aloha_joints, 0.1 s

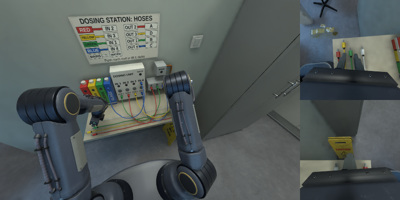R joints -19 52 -50 93 -19 34 88, 504 -424 52, 3 -50 -87, -100 -7 0, 0. L joints -28 44 -30 100 -42 47 116, 497 271 81, 9 49 -87, 98 -18 0, 24. Torso joints 493. Base. Camera 51 -20 707, 66 -17 -73, -25 -97 0
[-0.491, 0.776, -0.522, 1.746, -0.730, 0.825, 2.022, 0.22, -0.336, 0.908, -0.879, 1.626, -0.336, 0.586, 1.543, 0.00, 0.493, 0.000, 0.000, 0.000]

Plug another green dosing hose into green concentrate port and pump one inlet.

[-0.450, 0.856, -0.525, 1.687, -0.678, 0.831, 2.077, 0.22, -0.381, 0.975, -0.880, 1.617, -0.291, 0.619, 1.634, 0.22, 0.493, 0.000, 0.000, 0.000]
